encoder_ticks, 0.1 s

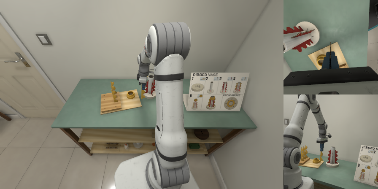R joints 9 25 105 1 50 -74, 569 -76 979, 1 1 -100, -90 43 -1, 2. Torso joints 492. Camera 1 125 1525, 66 -22 -71, -31 -95 0
2147,2331,3239,2055,2615,1207,2,492

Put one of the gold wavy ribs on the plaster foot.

2225,2346,3215,2048,2625,1202,0,492
